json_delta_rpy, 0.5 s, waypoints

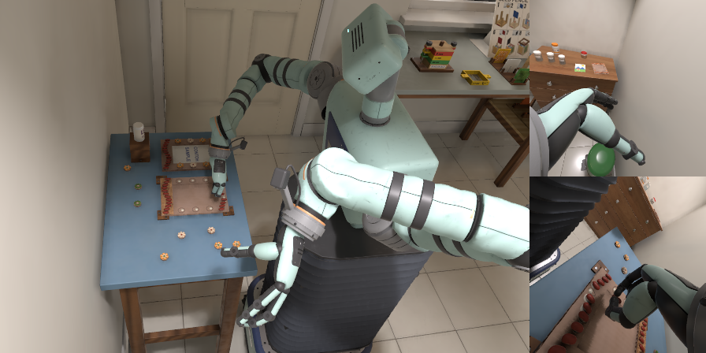R 376 -163 35, 17 -1 -99, 6 100 0, 0, tips 16 30 90, 16 45 91, 6 38 53. L 425 411 479, 83 -2 -55, 16 -95 28, 81, tips 13 10 103, 18 -89 104, 3 -89 105. Base. Camera 512 722 1023, -22 -67 -71, -98 17 13

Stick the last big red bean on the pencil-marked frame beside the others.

{"right": {"position": {"x": -8.5, "y": -1.9, "z": -10.5}, "rotation": {"roll": 1.0, "pitch": 9.7, "yaw": 4.0}, "thumb": {"thumb_x": 0.7, "thumb_y": 5.0, "thumb_z": -1.6}, "index": {"index_x": 1.0, "index_y": -5.6, "index_z": -3.3}, "middle": {"middle_x": 0.0, "middle_y": 0.1, "middle_z": 0.0}}, "left": {"position": {"x": 0.1, "y": 0.2, "z": -0.2}}}
